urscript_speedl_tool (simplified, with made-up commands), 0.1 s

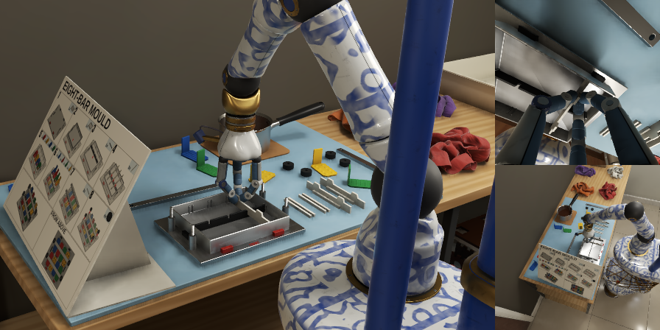R 5 648 1270, 0 100 -5, 81 3 59, 0, tips 0 -8 146, 5 5 145, -5 5 145. Base. Camera 701, 2 41 91, 100 -4 0

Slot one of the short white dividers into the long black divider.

speedl(in_tool([0.008, -0.001, 0.022, 0.00, 0.00, 0.00]), a=5)
rq_move(197)
set_thumb([0.000, 0.000, 0.000])
set_index([0.000, 0.000, 0.000])
set_middle([0.000, 0.000, 0.000])
set_base([0.000, 0.000, 0.00])
